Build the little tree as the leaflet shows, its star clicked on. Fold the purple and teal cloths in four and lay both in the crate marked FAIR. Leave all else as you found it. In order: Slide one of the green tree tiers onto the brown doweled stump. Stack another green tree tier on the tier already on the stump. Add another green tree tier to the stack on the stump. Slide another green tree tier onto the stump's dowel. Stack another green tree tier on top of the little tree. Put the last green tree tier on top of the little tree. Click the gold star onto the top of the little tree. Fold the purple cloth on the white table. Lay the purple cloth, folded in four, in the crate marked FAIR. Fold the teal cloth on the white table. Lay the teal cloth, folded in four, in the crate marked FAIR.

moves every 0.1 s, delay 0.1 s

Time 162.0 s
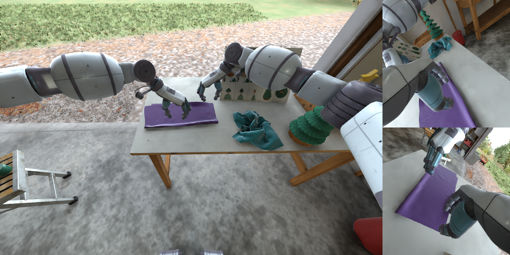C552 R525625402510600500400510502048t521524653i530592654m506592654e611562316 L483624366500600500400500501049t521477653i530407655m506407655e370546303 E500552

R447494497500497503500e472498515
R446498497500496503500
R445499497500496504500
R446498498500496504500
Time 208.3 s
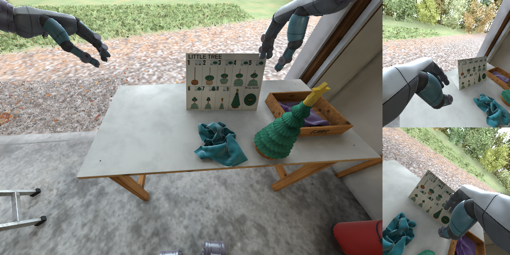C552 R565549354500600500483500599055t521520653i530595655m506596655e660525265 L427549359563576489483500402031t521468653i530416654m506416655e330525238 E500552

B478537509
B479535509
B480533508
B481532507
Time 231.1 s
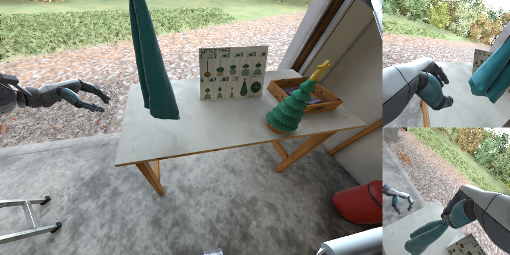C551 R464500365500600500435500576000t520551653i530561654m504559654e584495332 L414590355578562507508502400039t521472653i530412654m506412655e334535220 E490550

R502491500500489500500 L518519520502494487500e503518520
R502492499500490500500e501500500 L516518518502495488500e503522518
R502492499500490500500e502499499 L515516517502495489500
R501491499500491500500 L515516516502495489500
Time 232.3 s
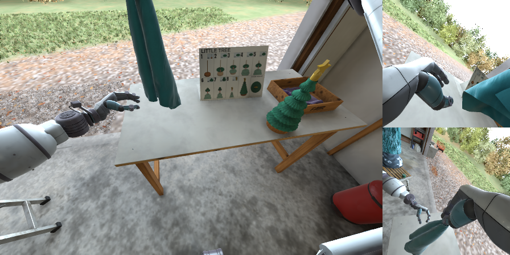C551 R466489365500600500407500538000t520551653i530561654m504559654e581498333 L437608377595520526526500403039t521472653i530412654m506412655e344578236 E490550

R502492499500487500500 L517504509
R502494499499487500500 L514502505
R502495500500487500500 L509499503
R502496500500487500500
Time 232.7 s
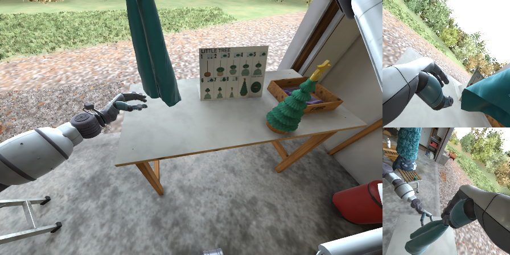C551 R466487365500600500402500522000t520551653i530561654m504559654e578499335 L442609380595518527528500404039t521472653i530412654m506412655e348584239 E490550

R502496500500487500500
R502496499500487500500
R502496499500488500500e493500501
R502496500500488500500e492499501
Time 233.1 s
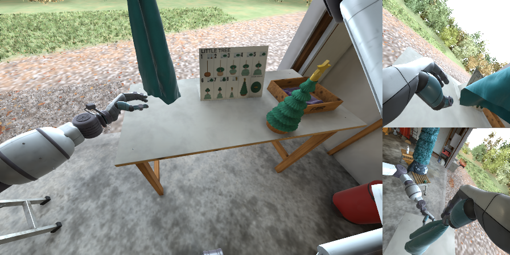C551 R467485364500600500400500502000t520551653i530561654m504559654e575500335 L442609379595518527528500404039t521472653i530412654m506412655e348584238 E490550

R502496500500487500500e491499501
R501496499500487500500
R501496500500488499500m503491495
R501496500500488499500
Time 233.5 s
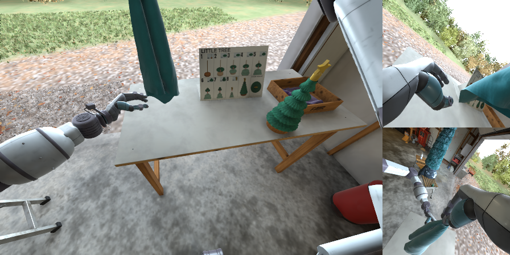C551 R468483364500600500401500487000t520551653i530561654m504559654e571500336 L442609379595518527528500404039t521472653i530412654m506412655e348584238 E490550

R502496500500488500500
R501497499500489500500m502490494
R501498500500492500500
R501498500500494499500
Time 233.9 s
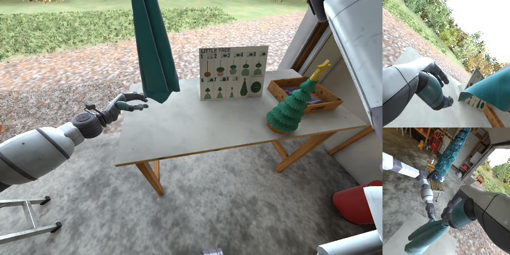C551 R468482364499600500404500471000t520551653i530561654m504559654e567500336 L442609379595518527528500404039t521472653i530412654m506412655e348584238 E490550

hold
hold
R500500499500500500500
hold
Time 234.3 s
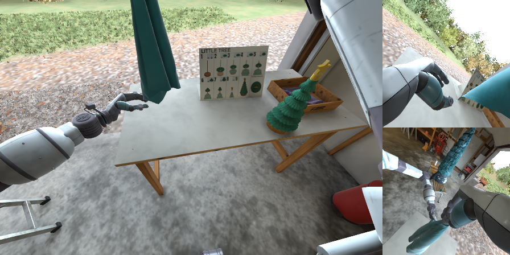C551 R469482364500600500405500469000t520551653i530561654m504559654e566500336 L442609379595518527528500404039t521472653i530412654m506412655e348584239 E490550

R500500500
hold
hold
hold
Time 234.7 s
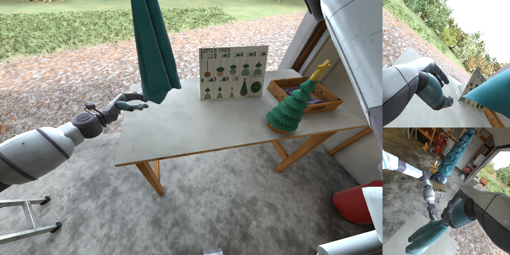C551 R469482364500600500405500469000t520551653i530561654m504559654e566500336 L442609379595518527528500404039t521472653i530412654m506412655e348584238 E490550

hold
hold
hold
hold
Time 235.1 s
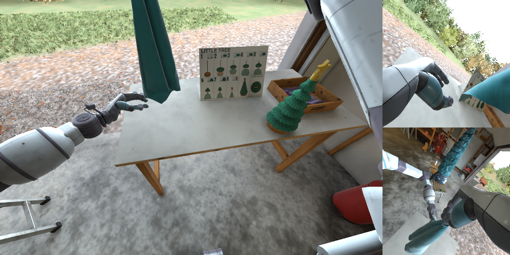C551 R469482364500600500405500469000t520551653i530561654m504559654e566500336 L442609379595518527528500404039t521472653i530412654m506412655e348584238 E490550

hold
hold
hold
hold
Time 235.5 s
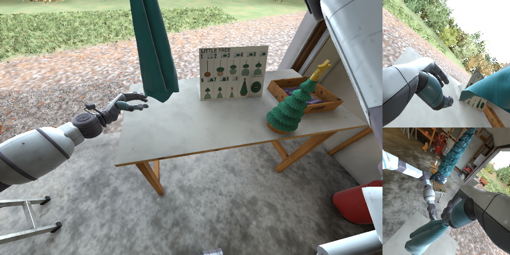C551 R469482364500600500405500469000t520551653i530561654m504559654e566500336 L442609379595518527528500404039t521472653i530412654m506412655e348584238 E490550

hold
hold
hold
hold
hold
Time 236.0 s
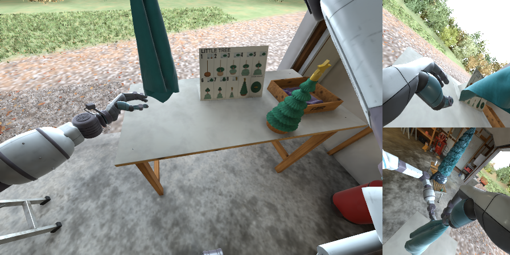C551 R469482364500600500405500469000t520551653i530561654m504559654e566500336 L442609379595518527528500404039t521472653i530412654m506412655e348584238 E490550

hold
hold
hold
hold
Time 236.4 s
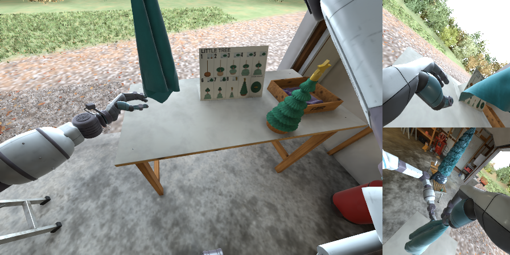C551 R469482364500600500405500469000t520551653i530561654m504559654e566500336 L442609379595518527528500404039t521472653i530412654m506412655e348584238 E490550

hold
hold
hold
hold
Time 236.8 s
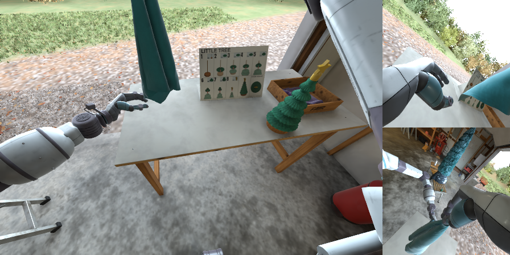C551 R469482364500600500405500469000t520551653i530561654m504559654e566500336 L442609379595518527528500404039t521472653i530412654m506412655e348584238 E490550

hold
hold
L504499498500498500500
L509498495500495501500
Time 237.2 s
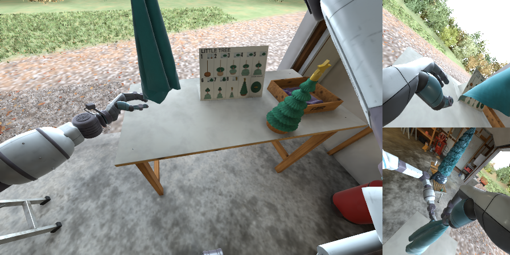C551 R469482364500600500405500469000t520551653i530561654m504559654e566500336 L443609379594518529529500404039t521472653i530412654m506412655e348584238 E490550

L515496491500492501500
L518495489500491502500e493480504
L520496491499492502500e494474512
L519494496500494501500e496474517
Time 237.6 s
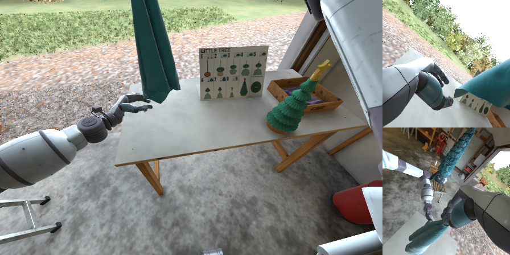C551 R469482364500600500405500469000t520551653i530561654m504559654e566500337 L450607376590520540540500408040t521472653i530412654m506412655e345577240 E490550

L518497501499496500500e501482519
L517498505e503489519
L516497507
L515498507
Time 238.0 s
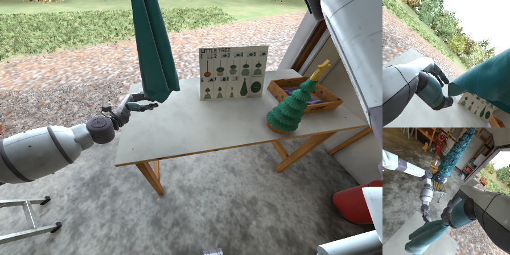C551 R469482364500600500405500469000t520551653i530561654m504559654e565500336 L456606378589520542543500410040t521472653i530412654m506412655e346572247 E490550

L512497506
L509498504
L505499502
L502500501
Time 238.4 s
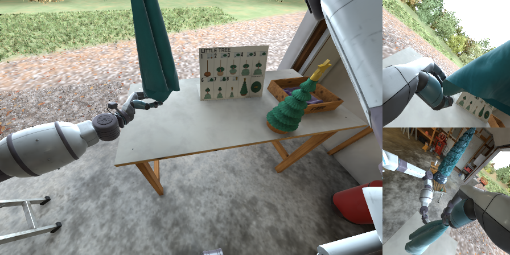C551 R469481364500600500405500469000t520551653i530561654m504559654e565500336 L460605379589520542542500409040t521472653i530412654m506412655e348572251 E490550

hold
Lt500496500i500501500m500502500
Lt500493500i500504500m500505500
Li500504500m500505500
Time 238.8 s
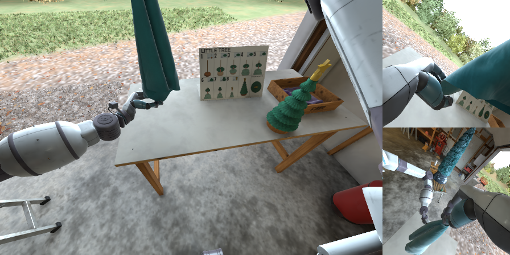C551 R469481364500600500405500469000t520551653i530561654m504559654e566500336 L460605380589520542542500409034t521469654i530414654m506414655e348572251 E490550

Lt500495500i500504500m500505500
Lt500496500i500504500m500505500
Lt500495500i500504500m500505500
Lt500495500i500504500m500505500
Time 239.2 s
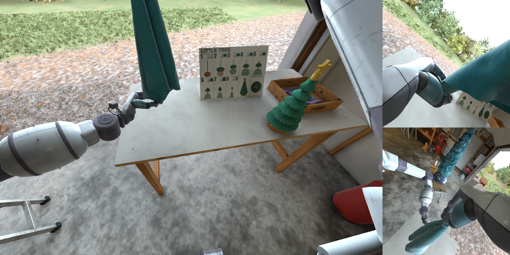C551 R469481364500600500405500469000t520551653i530561654m504559654e566500336 L460605380589520541542500409020t521462654i530420654m506422655e348572251 E490550

Lt500495500i500504500m500505500
Lt500495500i500504500m500505500
Lt500495500i500505500m500505500
Lt500495500i500505500m500505500
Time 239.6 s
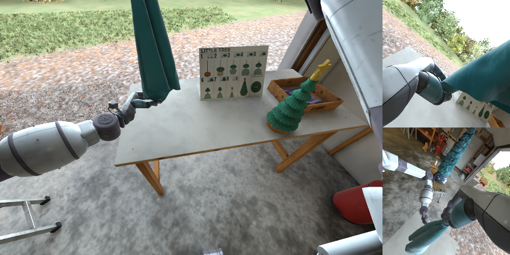C551 R469481364500600500405500469000t520551653i530561654m504559654e566500336 L460605380589520541542500409010t521456654i530424655m506427655e348572251 E490550

Lt500495500i500505500m500506500
Lt500495500i500505500m500506500
Lt500495500i500505500m500506500
Lt500495500i500505500m500506500
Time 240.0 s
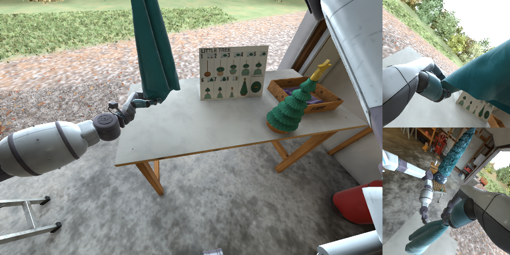C551 R469481364500600500405500469000t520551653i530561654m504559654e566500336 L460605380589520541542500409000t522450654i530431655m506435655e348572251 E490550

Lt500494500i500505500m500505500
Lt500494499i500507499m500504499
Lt500497499i500508499
Lt500489496i500508497m500505497
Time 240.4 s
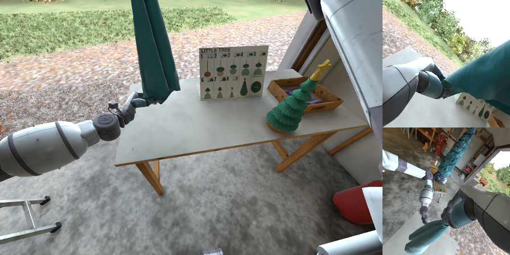C551 R469481364500600500405500469000t520551653i530561654m504559654e566500336 L460605380589520541542500409000t522451655i530433656m506438656e348572251 E490550

Lt502475491i499515494m500508496
Lt504462484i498522490m501512494
Lt504460482i498525488m502512493
hold
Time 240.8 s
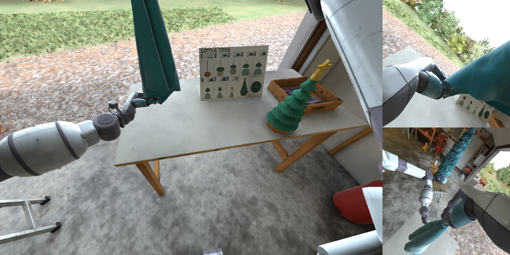C551 R469481364500600500405500469000t520551653i530561654m504559654e566500336 L460605380589520541542500409000t523447654i534434656m509440655e348572251 E490550

hold
hold
hold
hold
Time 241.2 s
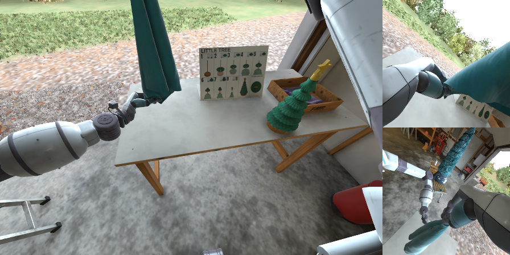C551 R469481364500600500405500469000t520551653i530561654m504559654e566500336 L460605380589521542542500409000t524447654i533433656m510439655e348572251 E490550

hold
hold
hold
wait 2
R503502501500502500500 L494499499500503500500e497496496
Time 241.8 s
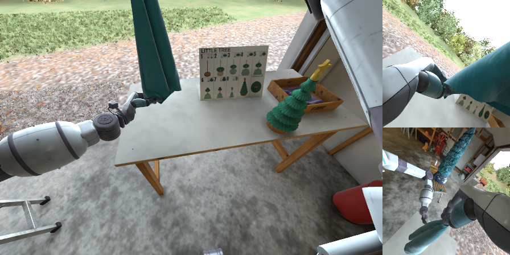C551 R469481364500600500405500469000t520551653i530561654m504559654e566500336 L460605380589521542542500409000t524447654i533433656m510439655e348572251 E490550

R506504501500505500500 L487497499500507500500e495494492
R510506502500508500500 L478495499500510500500
R513508502500510500500 L473494499500513501500
R517511502500512500500 L467492498500516501500
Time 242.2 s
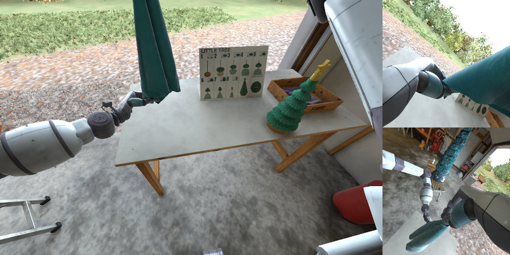C551 R471484365500600500403500477000t520551653i530561654m504559654e572502336 L454604379592521533533500406000t524447654i533433656m510439655e346572246 E490550

R519512503500514500500e534508496 L462489497500517502500
R522515504499516501500 L460485494499516504500
R524516505498517501500 L463477493500513506500
R528518506498517501500 L468470492499510510500
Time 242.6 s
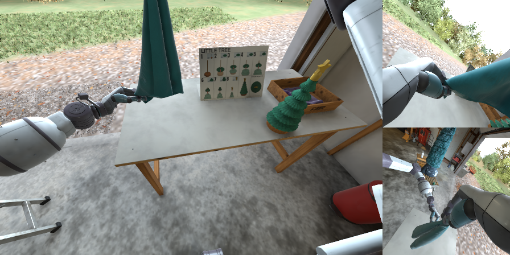C551 R479489366500600500400500497000t520551653i530561655m504559653e586506335 L440599376596525511512500401000t524447654i533433656m510439655e344575239 E490550

R530520507498517500500 L471465490499507514500
R532522507497518500500 L473458489499504517500e486456491
R532524507497518501500 L475455487499501519500e487457487
R532524507497518501500 L477453487499500520500e489458487
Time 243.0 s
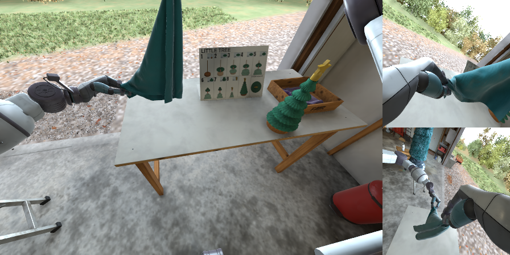C551 R491497369499600496402500522000t520551653i530562655m504558653e601512331 L428585372590543503504500400000t524447654i532433656m510439655e339558235 E490550

R532525507497518501500 L479453487500500521500e491460488
R531528507496518502500e539515483 L484454488499500521500e495464495
R530533508496518502500 L488455490499500521500
R528537508495517503500 L495454492499499520500
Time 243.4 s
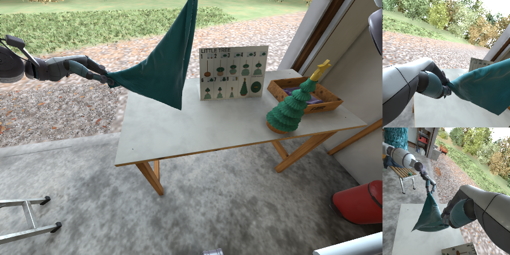C551 R504508371495600492411499546000t521552653i530562655m504558653e617518325 L419568366575567503504500400000t524447654i532433656m510439655e336543232 E490550

R526542507495517504500 L500455493498499520500
R524546507495517505500 L506455495498498520500
R524549506495517506500e536525476 L510454496498498521500e508471524
R523551506494517506500e535523474 L513454497498498521500e511467527
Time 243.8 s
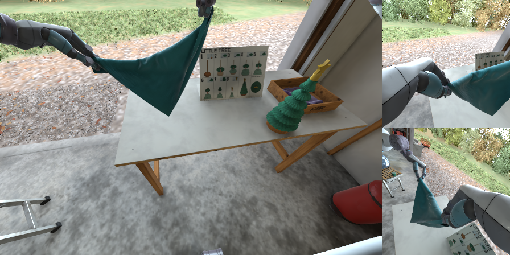C551 R514526374487598488425498566000t521552653i530562655m504558653e631529317 L419550364554584503507499400000t525448654i532433656m510440654e338534238 E490550

R523551506494517506500e531522474 L514454497498498521500
R520551506494517506500e529523474 L516456497498498520500
R516552505494516507500e527522474 L518459498498498519500
R510553503495515507500 L523463499498498518500
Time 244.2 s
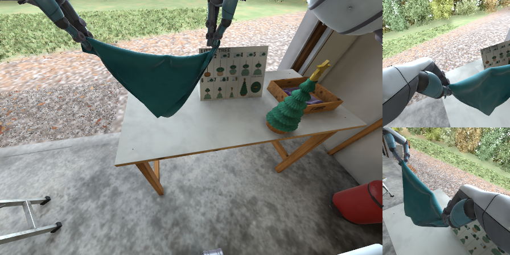C551 R522547376476596484443499582000t521552653i530562655m504558653e643538306 L423533362529596503511499401000t525448654i532433656m510440654e343520250 E490550

R504553502495514508500 L528465501498498517500
R497554500496512509500 L535468502498499516500
R492555499496511509500 L540472504498499515500e534458537
R487555498496510510500 L544475505498499514500e538455535
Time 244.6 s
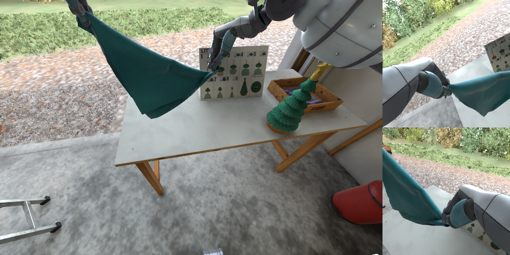C551 R522568376462591484459499591000t521552653i530562655m504558653e648547300 L433519362506600501514500401000t525448655i532433656m510440654e355505265 E490550

R484554497497510510500 L545476505498499513500e541456533
R483556497497510510500 L545477505498499512500e544463534
R482553497497510510500 L543477505498499512500e546464531
R484549497497509510500 L539479505498499511500e543469526
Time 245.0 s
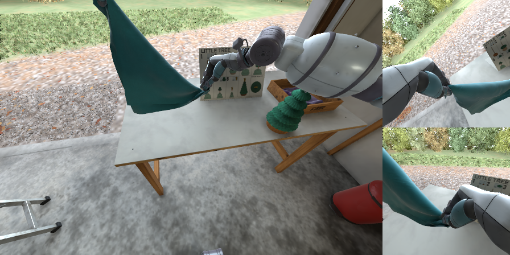C551 R514592375446583486474499596000t521552653i530562655m504558653e649556297 L452508364486599498516500401000t525449655i532433656m510440654e371490278 E490550

R486542497498507509500 L534482504499499510500e538473520
R489532498498506506500 L526486502499499508500e531480515
R492523498499504504500 L519490501499500505500e523485510
R495513499499503502500 L510495501499500503500
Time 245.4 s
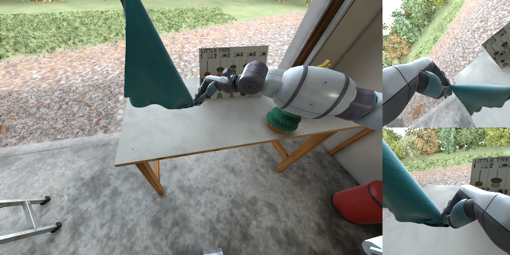C551 R509606374438577488482500598000t520552653i530562655m504558653e648564296 L463502365475597495517500402000t525449655i532433656m510440654e384481285 E490550

R497505500500501501500 L502498501500500501500
L499501500
R500500500
hold
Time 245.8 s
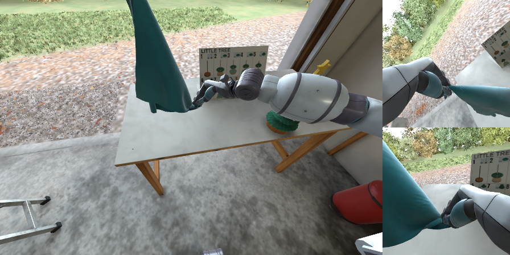C551 R509607374437577489482500598000t520552653i530562655m504558653e648565296 L463502366474597495518500402000t525449655i532433655m510440654e386480285 E490550

hold
hold
R501500501
L500500500
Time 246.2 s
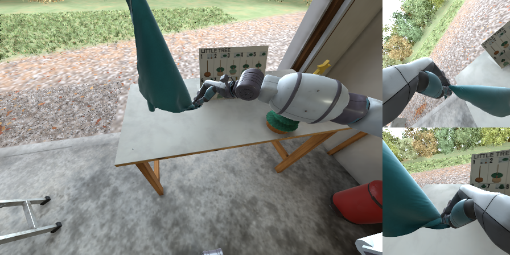C551 R509607374437577489482500598000t520552653i530562655m504558653e648565296 L463502366474597496517500402000t525448654i532433655m510440654e386480285 E490550

hold
L501500500
hold
hold
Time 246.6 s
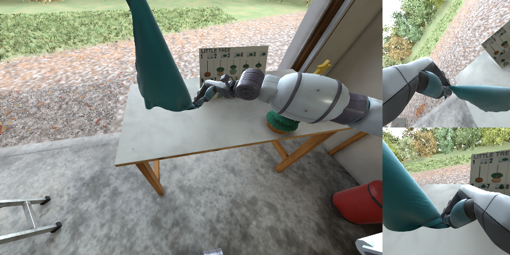C551 R509607374437577489482500598000t520552653i530562655m504558653e648565296 L464502366474597496517500402000t525448655i532434655m510440654e386480285 E490550

hold
hold
hold
hold
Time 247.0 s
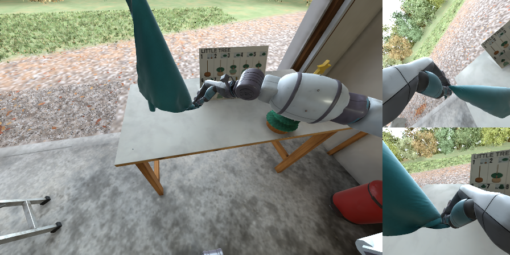C551 R509607374437577489482500598000t520552653i530562655m504558653e648565296 L464502366474597495517500402000t525448655i532434655m510440654e386480285 E490550

hold
hold
hold
hold
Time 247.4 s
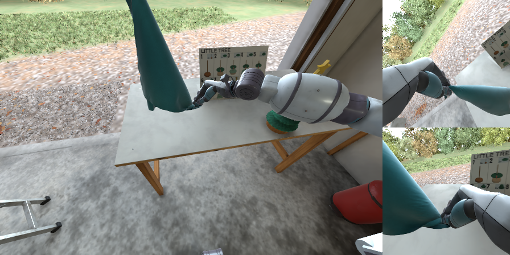C551 R509607374437577489482500598000t520552653i530562655m504558653e648565296 L464502366474597495517500402000t525448655i532434655m510440654e386480285 E490550

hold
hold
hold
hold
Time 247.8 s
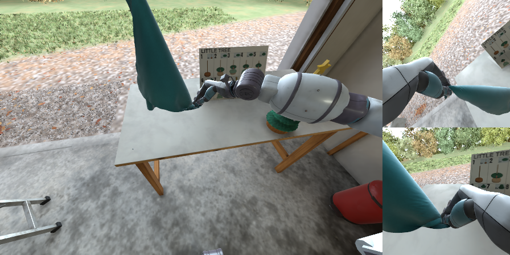C551 R509607374437577489482500598000t520552653i530562655m504558653e648565296 L464502366474597495517500402000t525448655i532434655m510440654e386480285 E490550

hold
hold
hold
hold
